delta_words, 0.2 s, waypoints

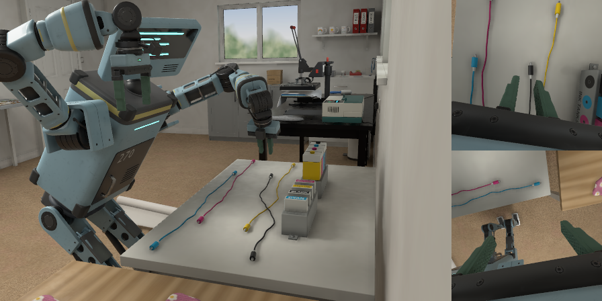R -237 127 1068, 0 100 0, -33 0 -94, 110. L 141 376 1535, 12 93 36, 90 5 -43, 26. Camera 493, -1 24 97, 100 3 0

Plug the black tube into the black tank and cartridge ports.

R right 0 L right 13 down 34 away 11 tipaway 1 ccw 10 tipright 3
